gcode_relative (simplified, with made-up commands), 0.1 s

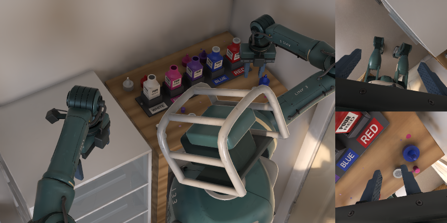R 141 -601 69, -1 -1 -100, -89 -46 1, 37. L 348 58 274, 0 0 -100, 0 -100 0, 110. Base. Camera -120 653 1336, 27 -59 -77, -89 -45 3

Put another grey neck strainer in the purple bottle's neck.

T1 G91 G1 X-5.9 Y4.2 Z-6.4
